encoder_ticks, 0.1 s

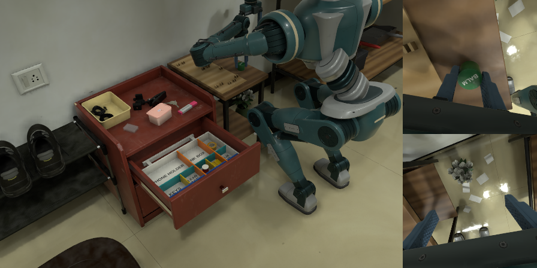R joints 91 15 -98 53 -84 85 -143, 604 -130 598, -1 0 -100, -1 -100 0, 110. L joints 66 31 -79 107 70 -95 48, 408 91 529, 0 0 -100, -42 -91 0, 36. Torso joints 52. Base. Camera -805 1071 1386, 66 -40 -64, -56 -83 -7
3087,2224,933,2648,1089,3017,423,110,2801,2401,1154,3268,2844,971,2598,36,52,0,0,2048

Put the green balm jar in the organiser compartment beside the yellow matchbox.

3087,2224,933,2648,1089,3017,423,110,2826,2408,1178,3287,2878,939,2605,26,52,0,0,2048
